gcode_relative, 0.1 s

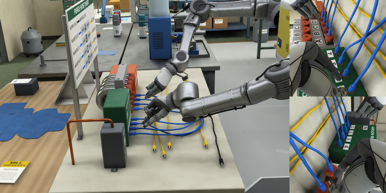R 759 31 92, 76 -15 -63, 16 99 -3, 6, tips 16 35 134, 17 67 136, 7 47 80, -11 44 71. L 763 332 92, 75 16 -64, -17 98 4, 7, tips 16 -34 134, 17 -67 135, 7 -47 80, -10 -43 71. Base. Camera 703 1628 724, 4 -93 -37, -100 -2 -5

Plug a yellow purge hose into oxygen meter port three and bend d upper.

T1 G91 G1 X-3.5 Y-0.4 Z1.2 A-0.1 B-0.1 C-2.8 S6.0
T2 G91 G1 X-3.0 Y-1.4 Z0.9 A-0.1 B-0.2 C2.9 S6.5
